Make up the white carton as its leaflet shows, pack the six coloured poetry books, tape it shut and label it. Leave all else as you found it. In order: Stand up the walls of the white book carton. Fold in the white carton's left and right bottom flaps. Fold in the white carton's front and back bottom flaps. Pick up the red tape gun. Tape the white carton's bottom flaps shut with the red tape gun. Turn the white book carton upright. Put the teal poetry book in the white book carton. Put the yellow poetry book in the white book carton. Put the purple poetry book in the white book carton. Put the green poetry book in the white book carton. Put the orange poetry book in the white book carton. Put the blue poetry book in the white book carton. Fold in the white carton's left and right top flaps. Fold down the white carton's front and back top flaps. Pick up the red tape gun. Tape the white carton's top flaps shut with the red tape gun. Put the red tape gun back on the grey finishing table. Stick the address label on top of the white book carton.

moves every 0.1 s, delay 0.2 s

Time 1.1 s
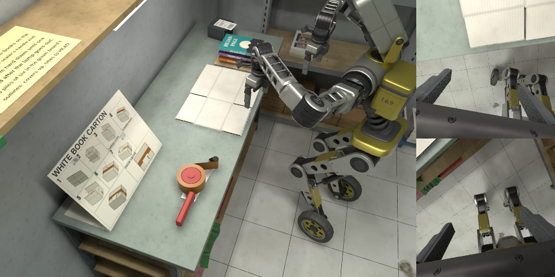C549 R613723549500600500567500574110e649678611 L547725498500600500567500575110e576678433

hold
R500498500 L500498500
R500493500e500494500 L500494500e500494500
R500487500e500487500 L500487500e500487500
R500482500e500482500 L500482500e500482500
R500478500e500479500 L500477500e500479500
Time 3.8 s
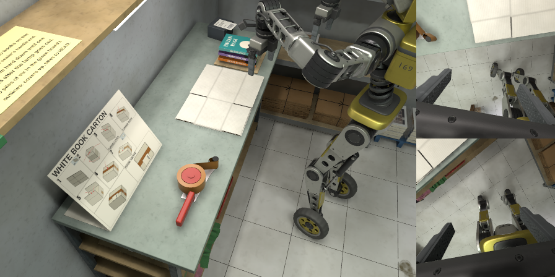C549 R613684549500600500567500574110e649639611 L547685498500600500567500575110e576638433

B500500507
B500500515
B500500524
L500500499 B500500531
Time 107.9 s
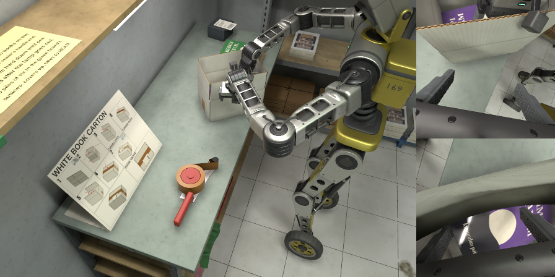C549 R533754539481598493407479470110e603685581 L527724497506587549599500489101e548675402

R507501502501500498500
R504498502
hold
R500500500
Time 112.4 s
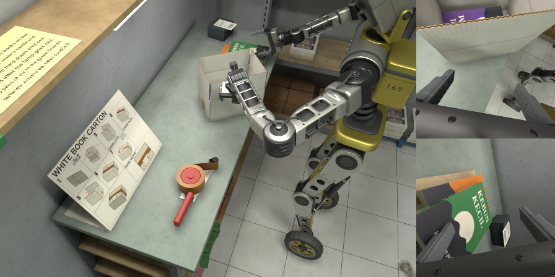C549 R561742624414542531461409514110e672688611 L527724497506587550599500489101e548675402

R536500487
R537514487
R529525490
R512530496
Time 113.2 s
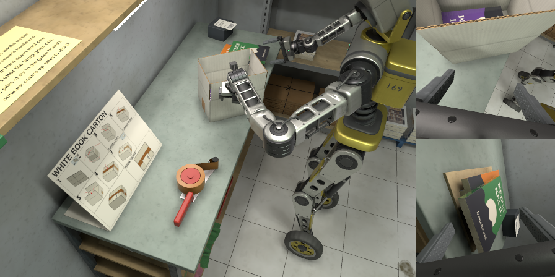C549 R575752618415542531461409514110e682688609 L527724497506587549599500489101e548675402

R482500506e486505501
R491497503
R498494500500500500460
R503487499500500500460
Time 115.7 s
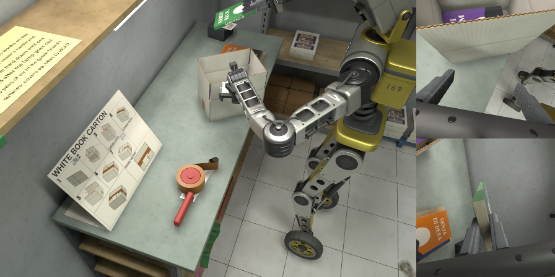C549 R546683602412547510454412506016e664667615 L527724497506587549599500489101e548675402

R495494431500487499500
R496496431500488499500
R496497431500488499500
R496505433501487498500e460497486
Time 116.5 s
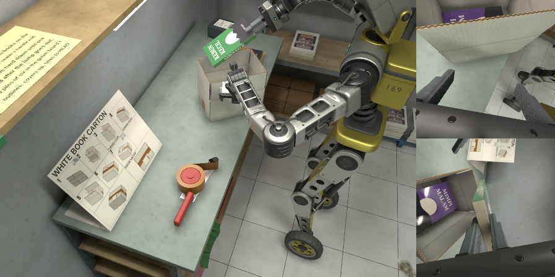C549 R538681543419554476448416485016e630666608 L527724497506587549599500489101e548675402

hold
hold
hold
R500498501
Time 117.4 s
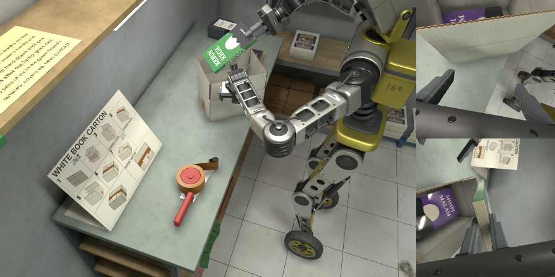C549 R538681540420555474448416484016e628666608 L527724497506587549599500489101e548675402

R485556494505502490500
R485552494505502490500
R488544496505501491500
R489533496503500492500
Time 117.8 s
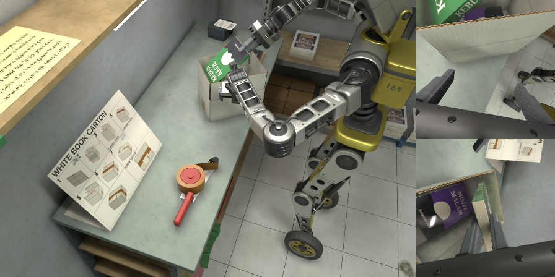C549 R532701539428566480437425480016e622671604 L527724497506587549599500489101e548675402

R491524497502500494500
R493519498502500496500
R494515498502500496500
R494514498501500495540
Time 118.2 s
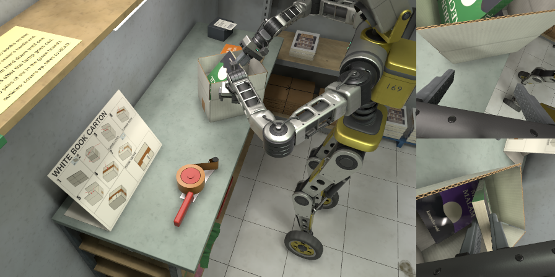C549 R528716537436575484428434477016e614675598 L527724497506587549599500489101e548675402

R497514499501500496540
R500514500501499496540
R500516499501499492540
R499518499502499489540
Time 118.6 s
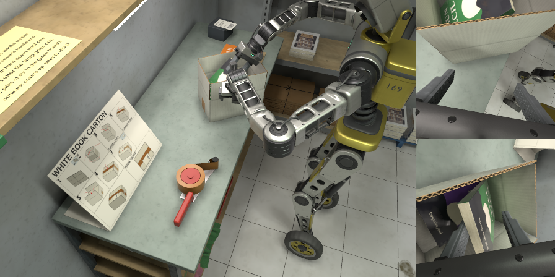C549 R526722537442580485424440476064e611676594 L527724497506587549599500489101e548675402

R506526502503499487517e489498489
R513534504504500485500e492503490
R514536505504500484500
R512536504504500485500
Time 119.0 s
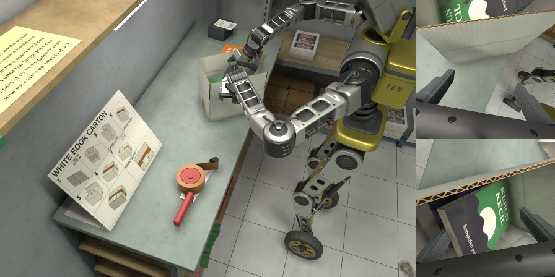C549 R528732537458590487414456473110e607676590 L527724497506587549599500489101e548675402

R508533503504500488500
R506528501503500491500
R504519501502500494500
R504512502501500497500
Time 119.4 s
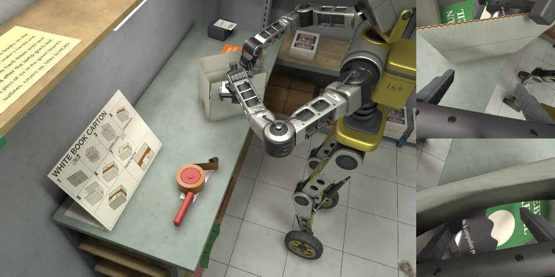C549 R532748539477597493407476471110e604681584 L527724497506587549599500489101e548675402

R505505502501500498500
R506501502
R504499501
hold
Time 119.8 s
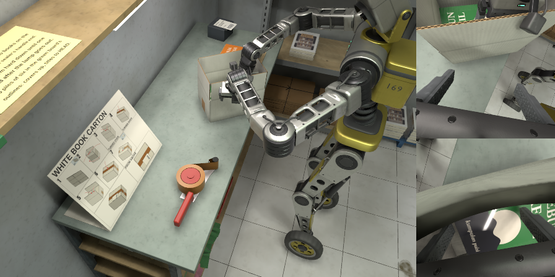C549 R535752539483598494406482471110e603684582 L527724497506587549599500489101e548675402

hold
R497472499
R495445498e494469504
R496435498499500502500
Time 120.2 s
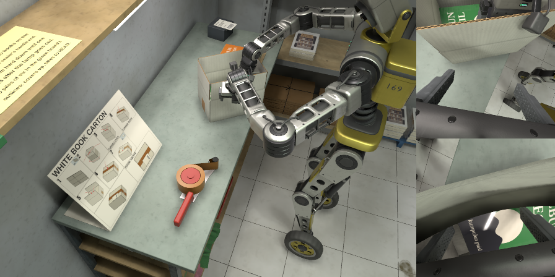C549 R535748539482598494406482471110e603681583 L527724497506587549599500489101e548675402

R497436499499499504500
R498436500499499505500
R498438502498500506500
R498445512498504507500
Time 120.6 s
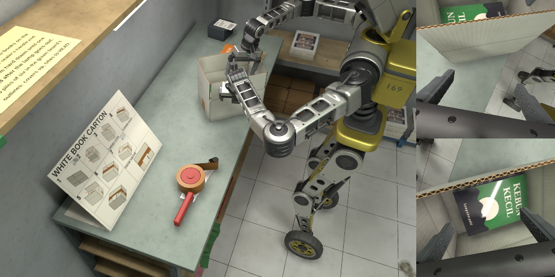C549 R533722539478597493407477470110e603670586 L527724497506587549599500489101e548675402

R497455523499509509500
R496472534501516511500e518486519
R495487543502523513500e523492522
R495496549502525514500
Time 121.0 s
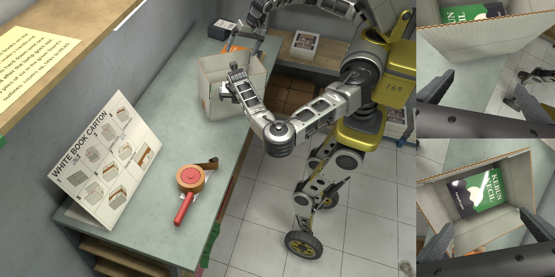C549 R532700546465594495409465480110e607660591 L527724497506587550599500489101e548675402

R496500553502526514500
R497500555502526514500
R499502554502526514500
R502505552502526514500
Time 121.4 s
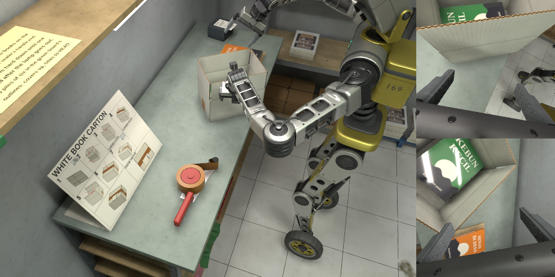C549 R531698568448584515417446513110e617659600 L527724497506587550599500489101e548675402

R505510549503524514500
R511519549504512515500e531514516
R516528548505499515500
R521534545506493514500
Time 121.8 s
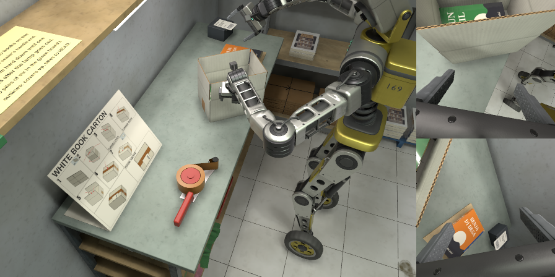C549 R532701591440570538440429537110e625664606 L527724497506587550599500489101e548675402

R522537538507493512500
R518531527506494510500
R513525519505494509500
R511522517504495509500
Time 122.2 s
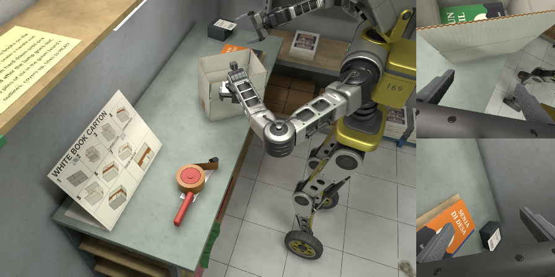C549 R541716610425553539453415525110e647673614 L527724497506587550599500489101e548675402

R511523517504495508500
R510530517504495508500
R509537516504496508500
R506535511504496507500
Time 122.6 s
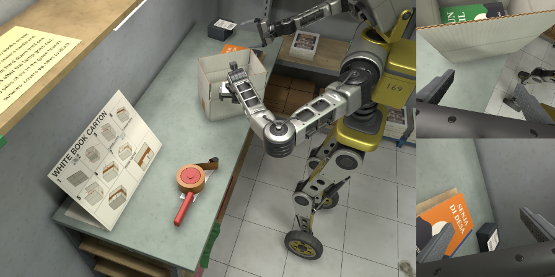C549 R546727617415540535463408516110e658680614 L527724497506587550599500489101e548675402

R503527506503496506500
R501515502
hold
hold
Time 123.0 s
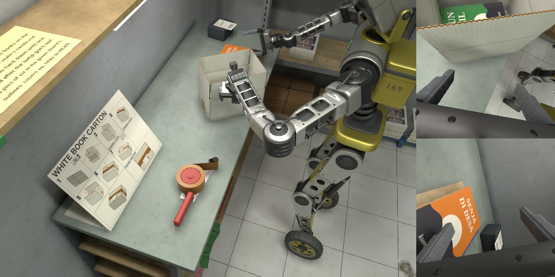C549 R549741622410530531471405510110e662692610 L527724497506587549599500489101e548675402

hold
R500508500501501501500e496504498
R499516499501502501500
R499514499500502501500
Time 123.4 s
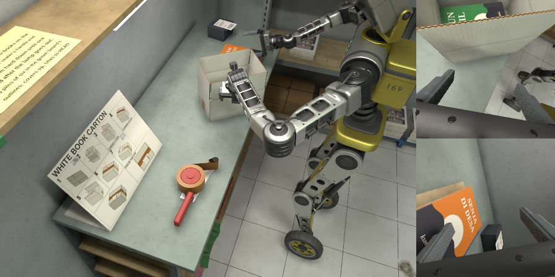C549 R549741622410530532472405510110e662692610 L527724497506587549599500489101e548675402

R501507499
R509504497
R517505494
R521504493
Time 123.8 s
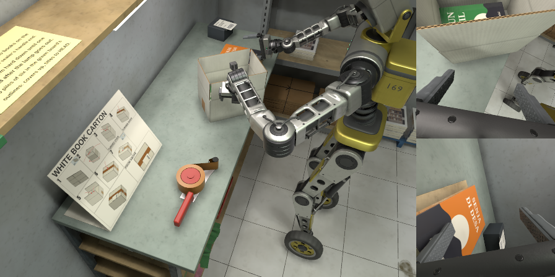C549 R550746621410528534474404510109e662695609 L527724497506587550599500489101e548675402

R521504492
R521505492
R520503492
R519496493
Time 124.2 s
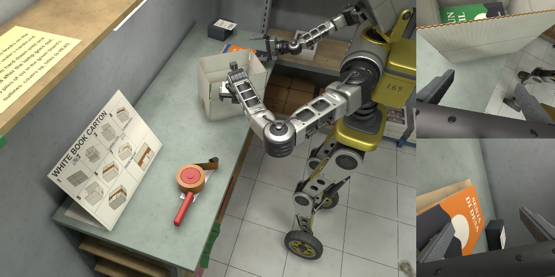C549 R557746618410527534474404509109e667694609 L527724497506587550599500489101e548675402

R520489493
R528490491
R537500487
R536514487
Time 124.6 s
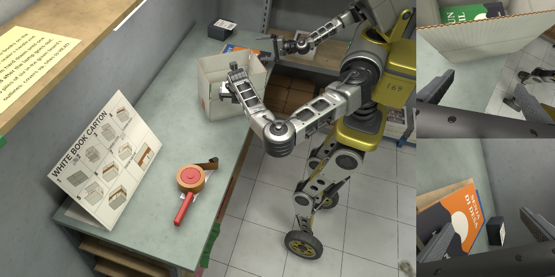C549 R568743614410529534473404510110e676688610 L527724497506587550599500489101e548675402

R528525489
R511528495e496510498
R494524502
R479513508
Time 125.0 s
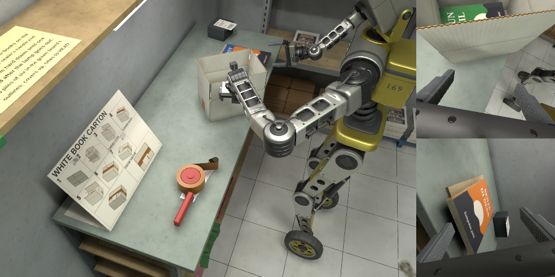C549 R580752609410529534473404510110e681689609 L527724497506587549599500489101e548675402

R470504511
R472500511
R480499508
R490499504
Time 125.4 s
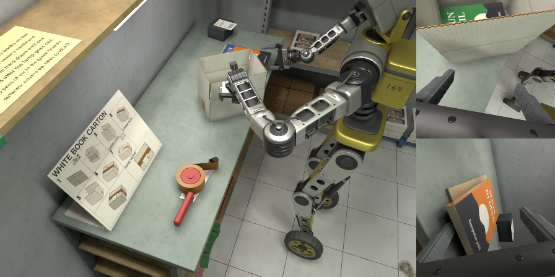C549 R570755613410528534473404510110e675694608 L527724497506587549599500489101e548675402

R498498500500500500460
R503496499500500500460
R505493499500500500460
R505491498500500500460
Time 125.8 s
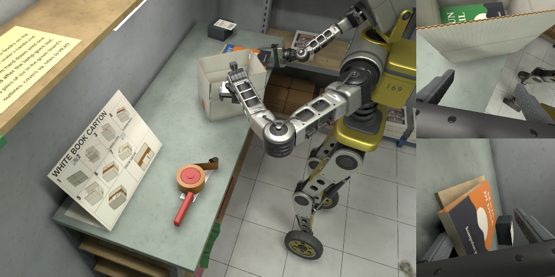C549 R567754614410528534473404510070e672695608 L527724497506587549599500489101e548675402

R505491498500500500460
R503494499500500500470
hold
hold
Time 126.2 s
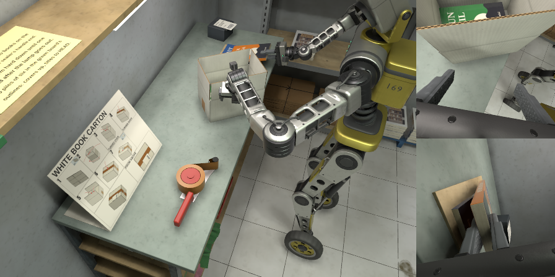C549 R569751614410529534473404510016e674692609 L527724497506587549599500489101e548675402

R499473499
R499447498
R499435498
R499436497
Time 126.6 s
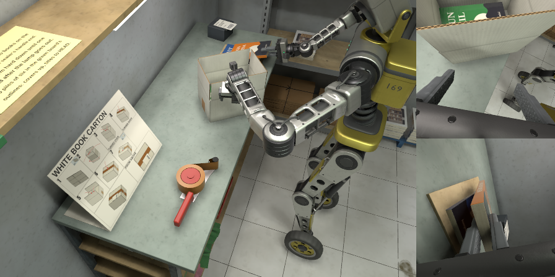C549 R568740613411530534472405511016e677686611 L527724497506587549599500489101e548675402

R497437497
R494438495501499501500
R488441491500497499500
R481446488500495498500
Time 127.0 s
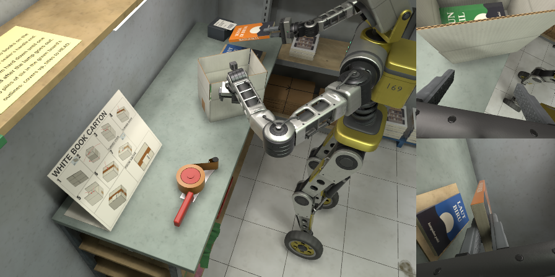C549 R568716612411530534472405511016e682676612 L527724497506587549599500489101e548675402

R479459487500494498500e485491505
R480473487500493497500e483493505
R481478488500493497500
R480479486500493497500
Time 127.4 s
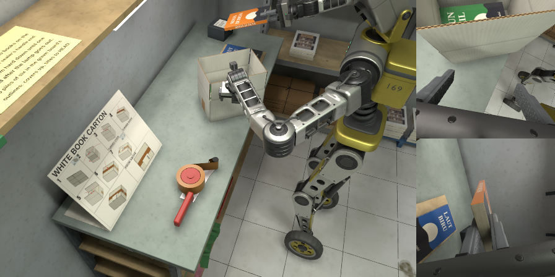C549 R559694606410536525465407509016e677670614 L527724497506587549599500489101e548675402

R474475476500491496500
R469472464499488495500
R472475452500486496500
R479482444501486497500
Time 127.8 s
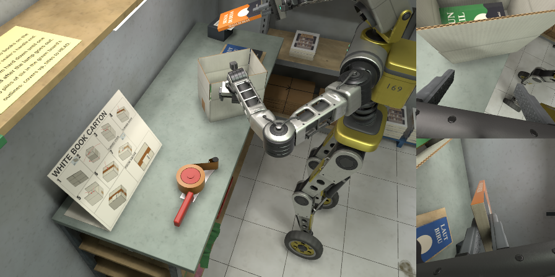C549 R549685598411543513458410506016e668669615 L527724497506587549599500489101e548675402

R487489440501487498500
R493494438500487499500
R495496437500487499500
R495498437500487498500e463493490
